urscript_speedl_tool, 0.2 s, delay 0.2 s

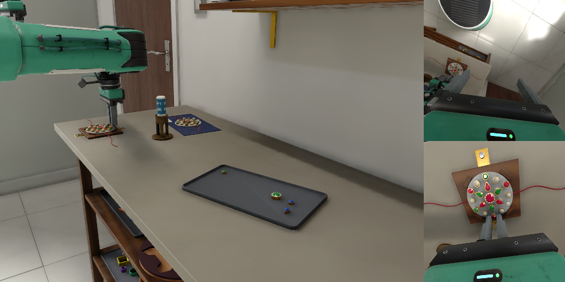R -351 343 1237, 0 100 0, -55 1 83, 11. L -664 62 1260, 0 100 0, -74 0 67, 110. Base. Camera 1174, 0 32 95, 100 0 0

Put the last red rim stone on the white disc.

speedl(in_tool([-0.001, 0.000, 0.005, 0.00, 0.00, 0.00]), a=5) # right
rq_move(234) # right
speedl(in_tool([0.000, 0.000, 0.000, 0.00, 0.00, 0.00]), a=5) # left
rq_move(0) # left
set_base([0.000, 0.000, 0.00])
